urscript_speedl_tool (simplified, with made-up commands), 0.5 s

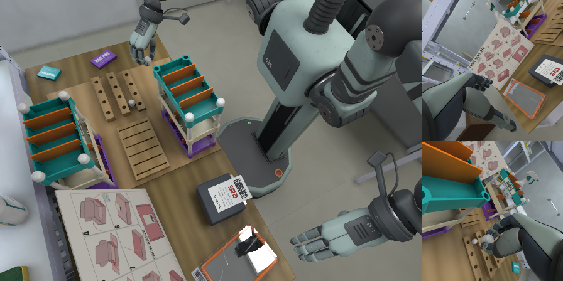R -150 558 541, -1 100 0, -58 -1 -81, 15, tips 12 25 104, 17 53 105, 3 53 105, -10 47 102. L 239 458 39, 0 100 0, 91 0 41, 81, tips 13 10 103, 18 -89 104, 3 -89 105, -11 -90 102. Base. Camera 1576, 7 90 44, 100 -8 0

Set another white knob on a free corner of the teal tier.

right: speedl(in_tool([0.155, -0.071, -0.149, -0.01, -0.03, -0.46]), a=5)
right: rq_move(253)
right: set_thumb([0.000, 0.003, 0.000])
right: set_index([0.001, -0.003, 0.000])
right: set_middle([0.000, 0.000, 0.000])
right: set_ring([0.000, 0.000, 0.000])
left: speedl(in_tool([0.000, 0.000, 0.000, 0.00, 0.00, 0.00]), a=5)
left: rq_move(0)
left: set_thumb([0.000, 0.000, 0.000])
left: set_index([0.000, 0.000, 0.000])
left: set_middle([0.000, 0.000, 0.000])
left: set_ring([0.000, 0.000, 0.000])
set_base([0.000, 0.000, 0.000])
